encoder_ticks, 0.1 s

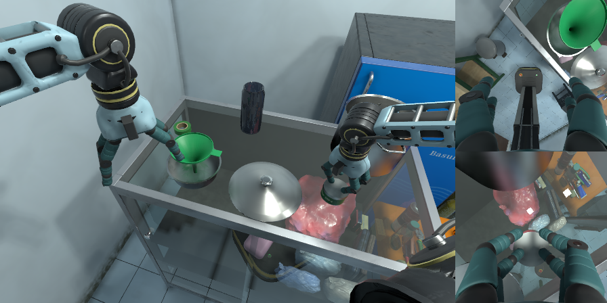R joints 12 106 -39 118 -103 64 19, 348 -495 59, 4 -24 -97, -99 -15 0, 24, tips 19 -20 131, 19 20 131, -19 20 131, -19 -20 131. L joints 111 6 -98 75 -69 90 -23, 473 -35 242, 0 0 -100, 0 -100 0, 112, tips 19 66 131, 19 -66 131, -19 -66 131, -19 66 131. Torso joints 864. Camera 126 -39 575, 63 -32 -71, -45 -89 0
2190,3256,1608,3392,880,2776,2264,24,19,-20,131,19,20,131,-19,20,131,-19,-20,131,3306,2118,931,2902,1266,3070,1791,112,19,66,131,19,-66,131,-19,-66,131,-19,66,131,864

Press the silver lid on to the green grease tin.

2181,3240,1608,3383,865,2775,2268,24,19,-20,131,19,20,131,-19,20,131,-19,-20,131,3305,2114,930,2897,1266,3071,1789,112,19,66,131,19,-66,131,-19,-66,131,-19,66,131,864
